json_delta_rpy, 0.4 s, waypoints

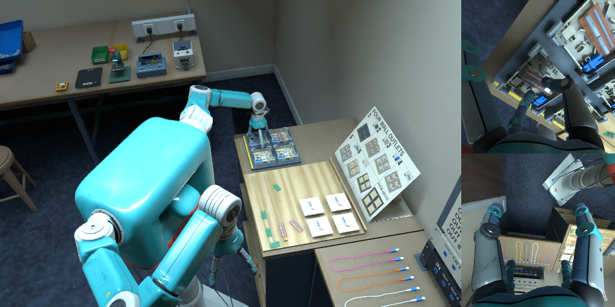R 381 -172 1314, 0 0 -100, 0 100 0, 126, tips 0 -73 123, 72 0 123, 0 72 123, -72 0 123. L 33 733 869, 0 0 -100, 80 60 0, 20, tips 0 16 124, 98 0 107, 0 -17 123, -102 0 103. Base. Camera 682 -598 2170, -38 62 -69, 88 47 -7

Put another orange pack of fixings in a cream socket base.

{"right": {"position": {"x": 0.8, "y": -0.3, "z": -0.3}, "rotation": {"roll": 0.1, "pitch": -0.1, "yaw": 0.0}}, "left": {"position": {"x": 0.1, "y": 0.2, "z": 0.2}, "grip": 0.23, "thumb": {"thumb_x": 0.0, "thumb_y": 5.0, "thumb_z": 0.0}, "index": {"index_x": -0.2, "index_y": 0.0, "index_z": 0.2}, "middle": {"middle_x": 0.0, "middle_y": -4.6, "middle_z": 0.0}, "ring": {"ring_x": 0.3, "ring_y": 0.0, "ring_z": 0.5}}, "base": {"forward": 0.9, "left": 0.1, "turn_left": 0.0}}
